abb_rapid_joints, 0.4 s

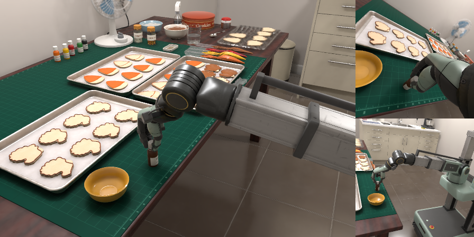R joints -7 101 117 110 -23 -69 37, 769 37 69, 3 -2 -100, 88 -46 3, 9, tips 13 36 123, 24 59 124, 6 62 124, -10 43 55. Torso joints 393. Camera 407 583 535, 40 -76 -51, -88 -47 0
MoveAbsJ [-7.3,100.5,116.5,109.5,-22.9,-69.0,37.1], vmax, fine, tool0;
g_MoveTo 9.4;
Set_thumb [13.3,36.1,123.1];
Set_index [23.6,58.6,124.1];
Set_middle [5.6,62.4,123.9];
Set_ring [-10.1,43.0,55.4];
Set_torso [393.0];

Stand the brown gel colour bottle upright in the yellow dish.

MoveAbsJ [-12.3,98.6,166.4,159.7,-39.5,-101.5,89.3], vmax, fine, tool0;
g_MoveTo 0.0;
Set_thumb [19.9,61.4,111.9];
Set_index [21.8,49.1,120.6];
Set_middle [6.0,48.9,118.2];
Set_ring [-10.1,43.0,55.3];
